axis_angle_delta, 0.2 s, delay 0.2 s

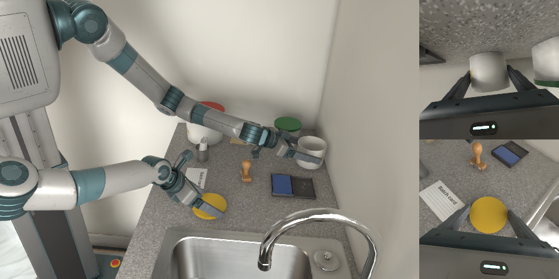R 433 400 18, 9 64 -77, 99 -14 0, 110. L 481 846 46, 46 79 -41, -86 50 0, 99. Camera 1052 -80 748, -67 52 -53, 62 78 -1

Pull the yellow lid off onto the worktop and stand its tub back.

right position: 0.1 0.0 0.0; gripper: 12.6
left position: 0.0 0.0 0.0; gripper: 11.4
